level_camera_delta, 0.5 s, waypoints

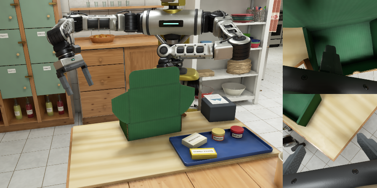R -244 308 900, 36 91 -19, -46 0 -89, 110. L 85 394 941, -5 91 -40, -100 -1 9, 0. Base. Camera 1302, -1 36 93, 100 3 0

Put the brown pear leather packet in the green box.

R500500500 L535484537496536516570 B500500500
